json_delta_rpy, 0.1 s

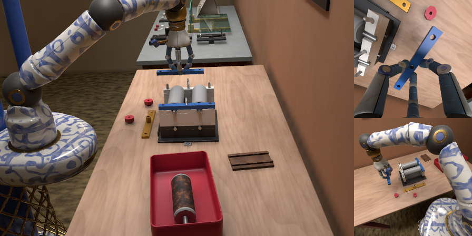R 367 464 138, 1 1 -100, -35 94 1, 26, tips 0 -17 150, 19 12 147, -19 12 148. Base. Camera 934 -811 627, -38 81 -44, 92 39 -6

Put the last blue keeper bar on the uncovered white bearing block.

{"arm": {"position": {"x": 11.8, "y": -16.8, "z": 11.3}, "rotation": {"roll": -0.1, "pitch": 0.1, "yaw": -0.2}, "grip": 0.08}}
